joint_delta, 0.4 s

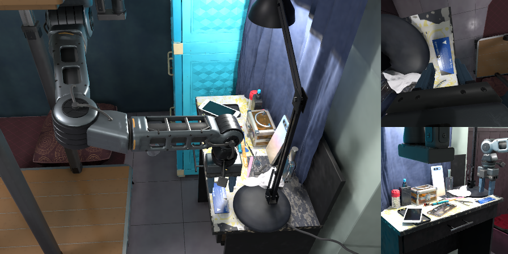R joints 85 82 -99 92 81 -81 -81, 740 -380 52, 0 0 -100, -100 0 0, 50. Torso joints 241. Camera 603 -993 864, 5 73 -68, 100 -7 1

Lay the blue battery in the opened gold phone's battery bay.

R499498499499498502499500
